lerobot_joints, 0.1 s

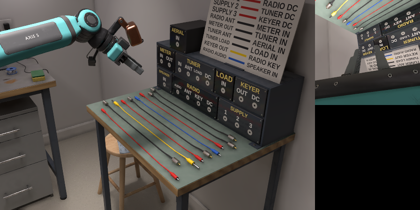R joints -6 -8 96 -34 57 49, 709 -35 295, 61 -40 -68, 55 84 0, 32. Camera 15 -841 688, 62 64 -45, 72 -70 -1
{"j1.pos": -6.1, "j2.pos": -7.6, "j3.pos": 95.7, "j4.pos": -33.7, "j5.pos": 57.0, "j6.pos": 48.9, "grip.pos": 29}

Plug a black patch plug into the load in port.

{"j1.pos": -4.2, "j2.pos": -1.7, "j3.pos": 93.9, "j4.pos": -40.0, "j5.pos": 58.6, "j6.pos": 60.2, "grip.pos": 29}
